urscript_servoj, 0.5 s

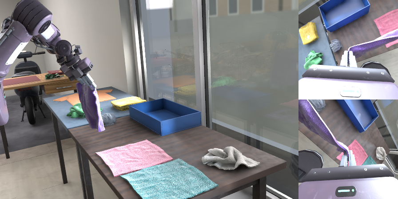R joints 139 26 -112 117 -70 9 -55, 491 -68 293, 51 0 -86, 71 -57 41, 3. L joints 140 34 -114 121 -71 7 -35, 491 117 292, 51 0 -86, -43 -87 -26, 4. Torso joints 687. Base. Camera 143 -1349 544, 42 87 -25, 89 -45 -8
servoj([2.4241, 0.4495, -1.9524, 2.0431, -1.2247, 0.1500, -0.9682]) # right
rq_move(249) # right
servoj([2.4512, 0.5981, -1.9972, 2.1143, -1.2362, 0.1257, -0.6138]) # left
rq_move(246) # left
set_torso([0.687])
set_base([0.000, 0.000, 0.0000])

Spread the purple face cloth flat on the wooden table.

servoj([2.4111, 0.4589, -1.9230, 2.1719, -1.2391, 0.1130, -0.8501]) # right
rq_move(254) # right
servoj([2.4463, 0.6504, -1.9794, 2.2559, -1.2481, 0.0931, -0.5330]) # left
rq_move(255) # left
set_base([0.000, 0.000, 0.0003])
